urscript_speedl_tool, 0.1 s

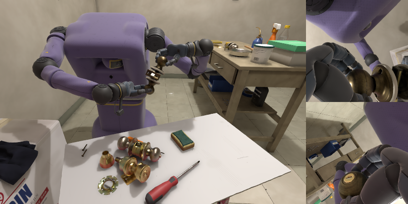R -19 279 615, 98 -7 17, -15 28 95, 40, tips 17 12 106, 26 67 106, 7 67 106. L 45 167 666, -66 33 -68, 75 23 -62, 39, tips 17 -13 106, 26 -68 107, 7 -68 107. Camera 461, 1 48 87, 100 -1 0

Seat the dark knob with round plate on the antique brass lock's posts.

speedl(in_tool([0.000, 0.000, 0.000, 0.00, 0.00, 0.00]), a=5) # right
rq_move(178) # right
set_thumb([0.000, 0.000, 0.000]) # right
set_index([0.000, 0.000, 0.000]) # right
set_middle([0.000, 0.000, 0.000]) # right
speedl(in_tool([-0.005, -0.016, 0.010, -0.13, 0.35, 0.13]), a=5) # left
rq_move(178) # left
set_thumb([0.000, 0.000, 0.000]) # left
set_index([0.000, 0.000, 0.000]) # left
set_middle([0.000, 0.000, 0.000]) # left
